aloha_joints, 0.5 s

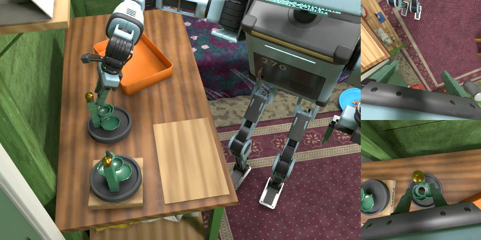R joints 144 74 -117 101 -108 78 70, 536 -520 984, 34 -29 -89, -65 -76 0, 45. L joints -7 133 53 108 126 -87 49, 440 263 1124, 0 0 -100, 0 100 0, 110. Torso joints 404. Base. Camera 1113 160 1880, -54 -33 -77, -52 85 0
[-0.129, 2.328, 0.924, 1.889, 2.193, -1.525, 0.847, 1.00, 2.514, 1.291, -2.041, 1.771, -1.886, 1.353, 1.218, 0.41, 0.404, 0.000, 0.000, 0.000]

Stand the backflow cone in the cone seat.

[-0.129, 2.328, 0.924, 1.889, 2.193, -1.525, 0.847, 1.00, 2.613, 1.339, -1.952, 1.931, -1.839, 1.551, 1.270, 0.41, 0.404, 0.000, 0.000, 0.000]
